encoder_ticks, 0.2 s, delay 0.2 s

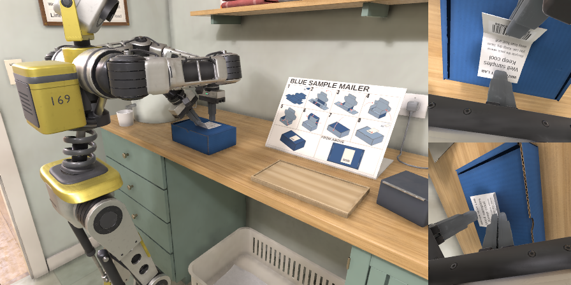R joints 89 9 -103 107 -127 93 15, 441 0 969, 57 -15 -81, -82 1 -57, 0. L joints 98 2 -113 62 -71 75 54, 520 -5 967, 0 0 -100, 2 100 0, 0. Torso joints 457. Base. Camera -281 -837 1304, 65 67 -36, 71 -70 -2
3062,2151,876,3269,600,3108,2216,0,3168,2069,761,2748,1240,2897,2665,0,457,0,0,2048

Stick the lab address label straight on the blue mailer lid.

3061,2151,875,3268,599,3107,2216,0,3162,2069,759,2748,1237,2891,2665,0,457,0,0,2048
